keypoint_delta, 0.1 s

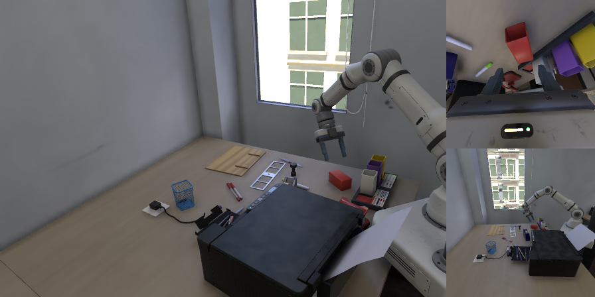R 413 661 1235, 13 82 -56, 99 -7 13, 65. Base. Camera 785, -4 43 90, 100 9 0

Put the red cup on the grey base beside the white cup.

R482536538519480469515487494 B500500500
